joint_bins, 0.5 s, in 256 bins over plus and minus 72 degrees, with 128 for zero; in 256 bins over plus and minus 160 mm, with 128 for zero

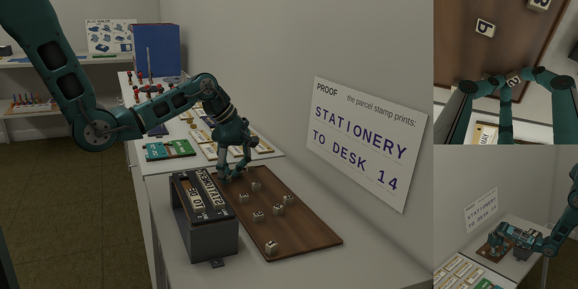R joints -15 11 96 -19 -72 -152, 500 79 757, 1 0 -100, -97 22 -1, 21, tips 0 -10 152, 31 18 153, -9 5 152. Torso joints 633. Base. Camera 236 -663 1173, 27 88 -39, 96 -29 0

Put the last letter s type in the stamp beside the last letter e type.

128 128 128 128 128 128 19 128 130 128 121 124 129 129 127 128 128 128 128 128
